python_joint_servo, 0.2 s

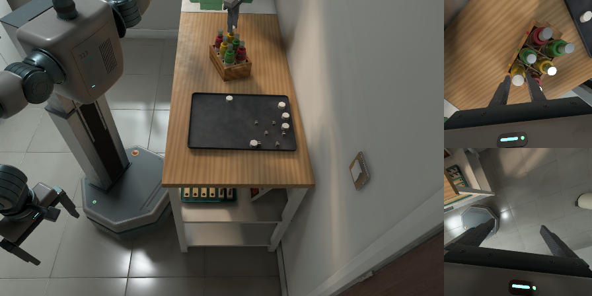R joints 5 101 6 113 105 -96 24, 414 -550 1152, 0 0 -100, 0 -100 0, 128. L joints 101 103 -94 105 -91 97 -1, 346 684 1047, 0 0 -100, -5 -100 0, 42. Torso joints 764. Base. Camera 903 -629 1941, -24 54 -80, 89 45 4
right.servo_j([0.089, 1.767, 0.107, 1.978, 1.830, -1.671, 0.422])
right.gripper.move(0.128)
left.servo_j([1.764, 1.794, -1.641, 1.833, -1.580, 1.694, -0.010])
left.gripper.move(0.042)
torso.move(0.764)
base.move(0.000, 0.000, 0.000)

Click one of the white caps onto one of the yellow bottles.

right.servo_j([0.087, 1.767, 0.107, 1.978, 1.830, -1.670, 0.423])
left.servo_j([1.761, 1.794, -1.643, 1.833, -1.580, 1.691, -0.010])
left.gripper.move(0.043)
